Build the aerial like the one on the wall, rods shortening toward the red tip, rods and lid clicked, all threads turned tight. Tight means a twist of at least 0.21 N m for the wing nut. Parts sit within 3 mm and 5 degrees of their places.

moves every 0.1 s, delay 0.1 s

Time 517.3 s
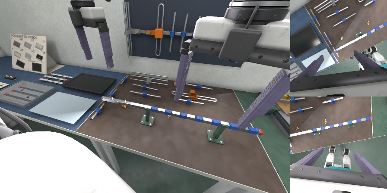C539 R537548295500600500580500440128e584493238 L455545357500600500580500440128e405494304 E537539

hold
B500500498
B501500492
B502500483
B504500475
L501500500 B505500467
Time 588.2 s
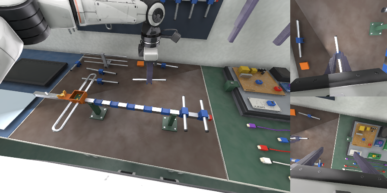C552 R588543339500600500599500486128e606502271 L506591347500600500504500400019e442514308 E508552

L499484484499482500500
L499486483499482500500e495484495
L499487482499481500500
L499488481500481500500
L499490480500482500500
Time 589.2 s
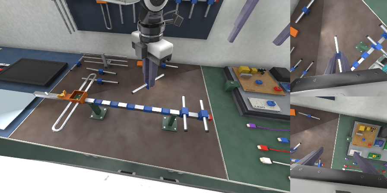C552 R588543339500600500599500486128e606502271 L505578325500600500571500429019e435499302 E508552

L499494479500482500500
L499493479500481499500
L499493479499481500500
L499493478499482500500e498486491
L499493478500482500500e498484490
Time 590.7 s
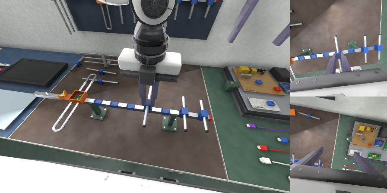C552 R588544339500600500599500486128e606502271 L504576302500600500599500484019e433486294 E508552

L500508501501500500500
L500510500
L500510499
L500511500
L500510500
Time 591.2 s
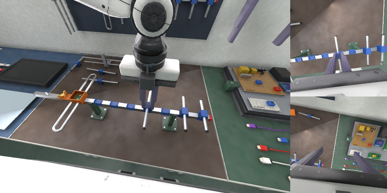C552 R588544339500600500599500486128e606502271 L504582302500600501599500484019e434488295 E508552

L500510500
L500513500
L500514500
hold
hold
hold
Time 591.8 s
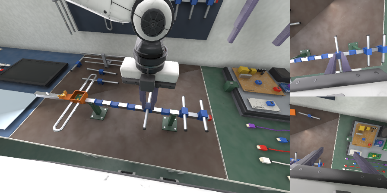C552 R588544339500600500599500486128e606502271 L504582302500600501599500484019e434489296 E508552

L500506500e502499499
L500499500
L500498500
hold
hold
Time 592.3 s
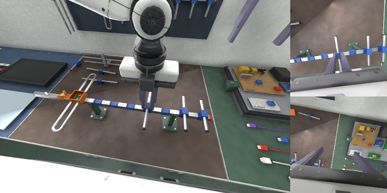C552 R588543339500600500599500486128e606502271 L504582302500600501599500484019e434488295 E508552

hold
L500498500500500500513
hold
hold
hold
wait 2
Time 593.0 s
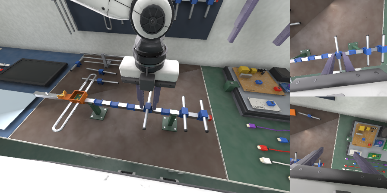C552 R588543339500600500599500486128e606502271 L504581302500600501599500484032e434488295 E508552

L500488500
L500477502
L498475515502499500500
L497480531504499500525e497496496
L496494542505499500500e500502502
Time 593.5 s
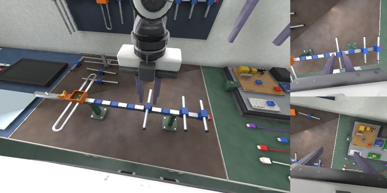C552 R588544339500600500599500486128e606502271 L504572307500600503599500485032e431485293 E508552

L495509548506498500500e502509508
L495517550506498500500e503513510
L495518549506499500500e504514510
L495518549507499499500e505514510
L495518549507498499500e505515511
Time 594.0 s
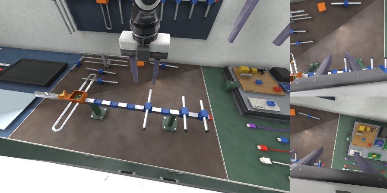C552 R588543339500600500599500486128e606502271 L501578333500599513599501487057e433492298 E508552

L495519549507498499500e507517511
L495519550507498499500e508518511
L496518550507498499500e509519511
L496518550507498499500e511520511
L496519549507499499500e512522510
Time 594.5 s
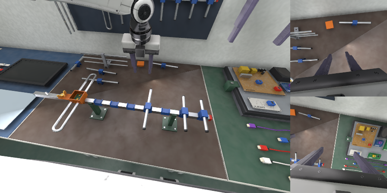C552 R588543339500600500599500486128e606502271 L498588361501597525600501492057e438503304 E508552

L496519549507499499500e512525510
L496517550507498499500
L496517549507498499500
L497516543506499499500
L498513536505499499500
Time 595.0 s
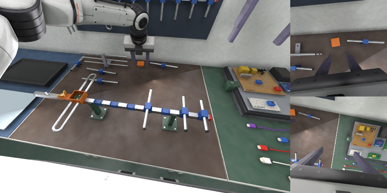C552 R588543339500600500599500486128e606502271 L495598387501594535600501495057e446519309 E508552

L498509527
L499506519
L500503510
hold
hold
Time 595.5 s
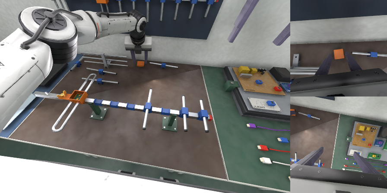C552 R588543339500600500599500486128e606502271 L494602398501592538600501495057e453527310 E508552

L501500500501500500500
hold
hold
L499505502
L499510504
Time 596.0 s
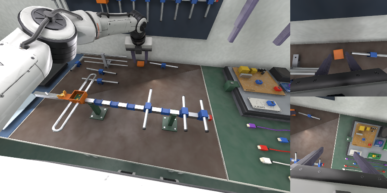C552 R588543339500600500599500486128e606502271 L494602398501592539600501495057e453528310 E508552

L501510504
L501506503
L500504501
L500501501
hold
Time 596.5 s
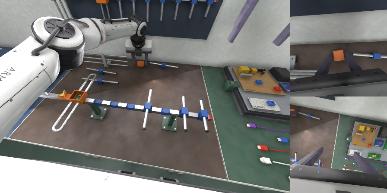C552 R588543339500600500599500486128e606502271 L494606400501592539600500495057e455531310 E508552

L500500500500500500460
L500500500500500500460
L500500500500500500460
L500500500500500500460
L500500500500500500490
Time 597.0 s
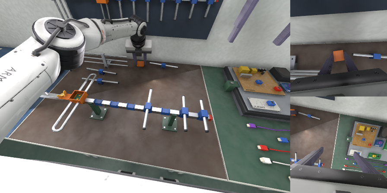C552 R588543339500600500599500486128e606502271 L494606400501592539600500495043e455531310 E508552

L500500500500500500490
L500500500500500500490
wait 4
L499489495
L497478488500498499500
L492473479498493499500
L487474471496487499500
L483478467496484499500
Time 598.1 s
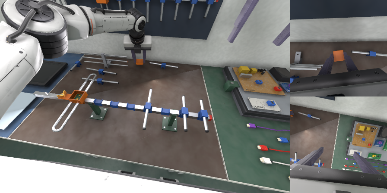C552 R588543339500600500599500486128e606502271 L492597393500593538600499503043e445518309 E508552

L480482465496483499500e477469492
L478486464496482499500
L477488464496482499500
L477489464496482499500e474487492
L477488464497482500500
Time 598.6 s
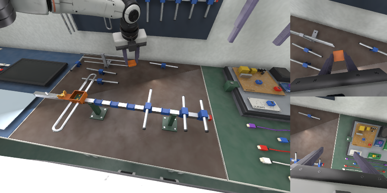C552 R588544339500600500599500486128e606502271 L480588374490595531594498535043e430505304 E508552

L477488464497482500500
L477488464497481500500
L477489465498481501500
L477489465498482502500e486484487
L477489464498482502500e486484485
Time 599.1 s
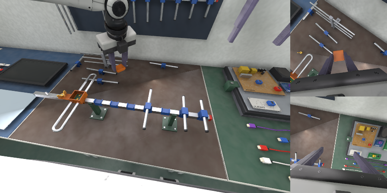C552 R588544339500600500599500486128e606502271 L467581352480595522574500567043e420496297 E508552

L477489464499482502500e482491487
L477489464500481502500e479498490
L477488464500481502500e481495488
L478488464500482502500
L478489465500482503500
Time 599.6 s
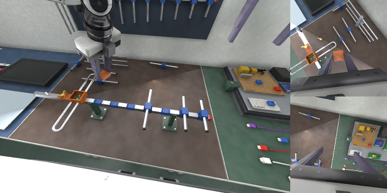C552 R588543339500600500599500486128e606502271 L456575334472595515550501587043e409492290 E508552

L477489465500482503500
L477489465501483503500
L478493467501485504500e487493484
L479499473501487503500e489495487
L484507484500492502500
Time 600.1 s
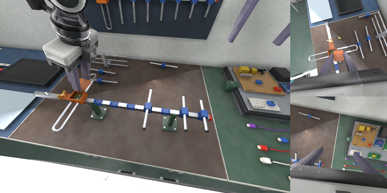C552 R588543339500600500599500486128e606502271 L443570315463592508521500598043e401488281 E508552

L489511493500497501500
L495508498
hold
hold
L500504501499500499500
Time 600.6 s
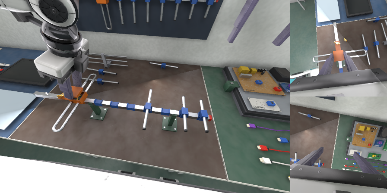C552 R588544339500600500599500486128e606502271 L439573312461592506516500599043e399490280 E508552

L500507501499500498500
L500507500
L500506500
L500507500
L499509501
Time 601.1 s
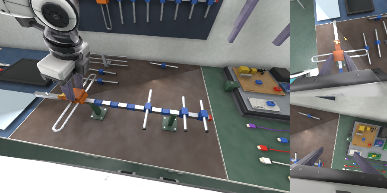C552 R588544339500600500599500486128e606502271 L439576312463593505516501599043e398492282 E508552

L498510501
L497512501
L497513501
L497513501499500499500
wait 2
L499506501
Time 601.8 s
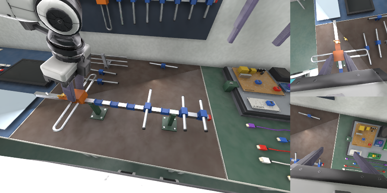C552 R588544339500600500599500486128e606502271 L439577313462592506516500599043e398492283 E508552

L500500500
L501498500
hold
hold
hold
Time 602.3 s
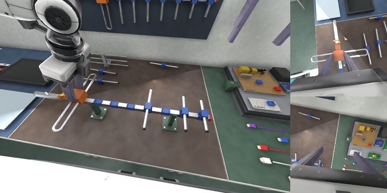C552 R588543339500600500599500486128e606502271 L439577312462592505516501599043e398492282 E508552

L501498500499500499513
hold
hold
hold
hold
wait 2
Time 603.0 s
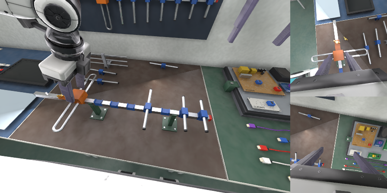C552 R588544339500600500599500486128e606502271 L440576312463593505516501599056e398492282 E508552

hold
L500490501
L499480506500500499477
L499485522500501497500
L499496539499502495500e503505506
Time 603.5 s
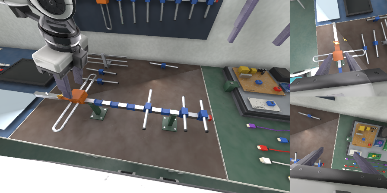C552 R588544339500600500599500486128e606502271 L439571317465594505517501599056e397491281 E508552

L499505548498502494500e503514514
L499509550499502493500e501522518
L498511550499502492500
L498511550499502492500
L499512550500502493500
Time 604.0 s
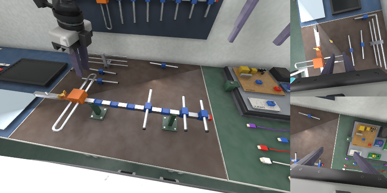C552 R588543339500600500599500486128e606502271 L438575346480598501520503598033e400500290 E508552

L499513550500502493500
L500515550500502492500e520517521
L500519548500502492500e523519521
L499525545500502493500e524526521
L499531539500502493500e525529520
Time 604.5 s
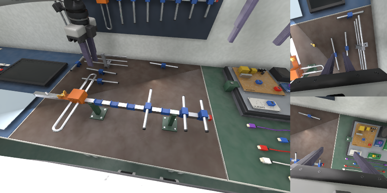C552 R588543339500600500599500486128e606502271 L438584370493600499523502597033e412512302 E508552

L500533527500502494500
L501532515501502496500
L501526506501501497500
L501518502
L500509501
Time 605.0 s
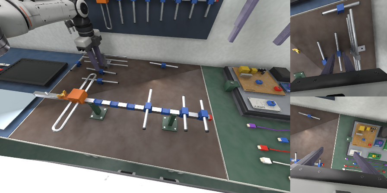C552 R588543339500600500599500486128e606502271 L438600378500600499526501597033e417523306 E508552

L500503500
hold
hold
L500505500
L500510500
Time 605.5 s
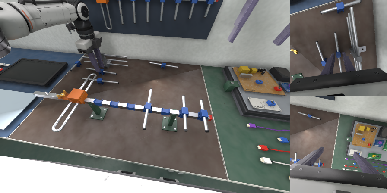C552 R588543339500600500599500486128e606502271 L437601378500600499526500597033e417523306 E508552

L500510500
L500507500
hold
L500501500
L500500500501500500467
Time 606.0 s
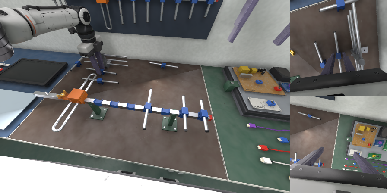C552 R588543339500600500599500486128e606502271 L437604378500600499526500597033e417525307 E508552

hold
hold
hold
hold
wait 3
L500489500
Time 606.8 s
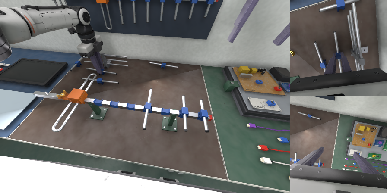C552 R588543339500600500599500486128e606502271 L437604378500600500526500597019e416525306 E508552

L500477500500501500500
L501467498499507500500
L502462496499513501500e502480496
L504461492500516501500e497477494
L507464487500518500500e491479490
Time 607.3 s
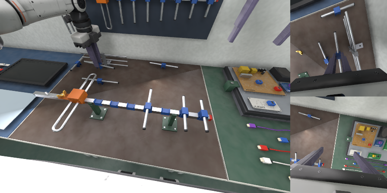C552 R588543339500600500599500486128e606502271 L438589376499600500538500592019e415516304 E508552

L510470480500518500500
L513475474499518500500
L515480470499518500500
L516485468499517500500
L516490467499517500500
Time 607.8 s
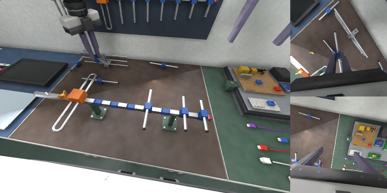C552 R588543339500600500599500486128e606502271 L445574363499600501568500574019e406507297 E508552

L517493466499518499500e486492488
L518496465499518499500e488493489
L518498464499518500500e490495491
L518500465499518500500
L518500465499518500500
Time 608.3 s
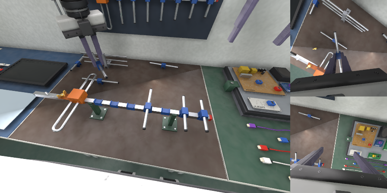C552 R588543339500600500599500486128e606502271 L454571344499600501589500546019e400504292 E508552

L518500465499517500500
L518500465499517500500
L518500465499518500500e498495496
L518499465499518499500
L518499465499518499500
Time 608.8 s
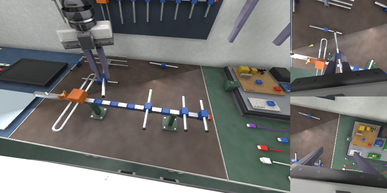C552 R588543339500600500599500486128e606502271 L464571325499600501599501513019e398502289 E508552

L517501466499517500500
L516504468500515500500
L514508473500512500500
L509511483499507500500
L504513493499503500500e502501502
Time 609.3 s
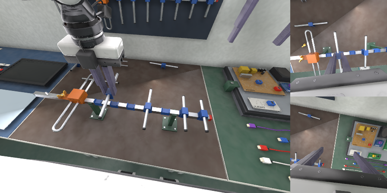C552 R588543339500600500599500486128e606502271 L473573308499600501599501486019e400502291 E508552

L501509498
hold
hold
hold
L500504500500500499500
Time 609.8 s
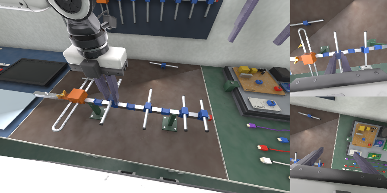C552 R588543339500600500599500486128e606502271 L474576307500600500599500484019e401502291 E508552

L500508500
L500510500
L500510500
L499510500
L500510500
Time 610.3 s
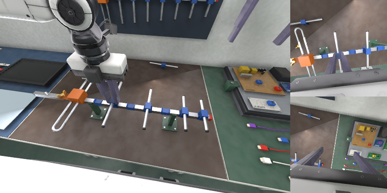C552 R588543339500600500599500486128e606502271 L473581307500600500599500484019e400504292 E508552

L500510500
L500514500
hold
L500514500
hold
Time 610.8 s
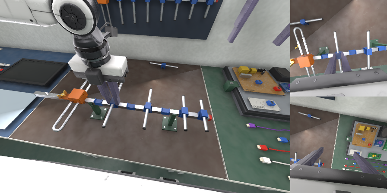C552 R588543339500600500599500486128e606502271 L473582307500600501599500484019e400505293 E508552

hold
L500506500
L500499500
L500498500
hold
hold
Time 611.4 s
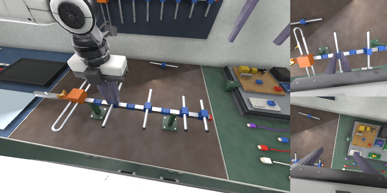C552 R588543339500600500599500486128e606501271 L473581307500600501599500484019e400504292 E508552

hold
L500498500500500500513
hold
hold
hold
L500500500
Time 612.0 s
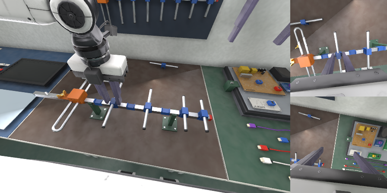C552 R588543339500600500599500486128e606502271 L473581307500600501599500484032e400504292 E508552

hold
hold
L498489501
L494480505e495492493
L483484517501500499500e486498489
L471493529503500499500
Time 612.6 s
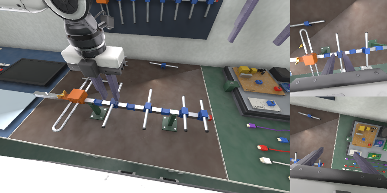C552 R588544339500600500599500486128e606502271 L470575310501600501599499484032e397503289 E508552

L463499536504500500500
L462500538505500500500
L462499538505500500500
L462499538505500500500
L462500537506500500500e486508488
